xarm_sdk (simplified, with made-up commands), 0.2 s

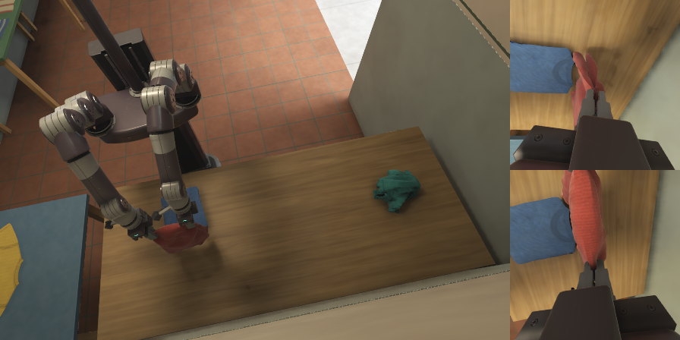R 576 -88 1075, 21 10 -97, 98 -2 21, 8. L 585 59 1077, 21 -9 -97, 98 -2 22, 7. Base. Camera 942 273 2073, -43 8 -90, 33 94 -7
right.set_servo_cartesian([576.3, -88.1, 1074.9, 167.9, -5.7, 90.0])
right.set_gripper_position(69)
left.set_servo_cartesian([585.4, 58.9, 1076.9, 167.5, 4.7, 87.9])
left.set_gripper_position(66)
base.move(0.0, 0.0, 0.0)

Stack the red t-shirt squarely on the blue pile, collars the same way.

right.set_servo_cartesian([574.4, -88.3, 1063.9, 166.6, -5.7, 90.2])
right.set_gripper_position(37)
left.set_servo_cartesian([583.2, 58.9, 1065.4, 166.2, 5.0, 88.3])
left.set_gripper_position(40)
base.move(0.0, 0.1, 0.0)
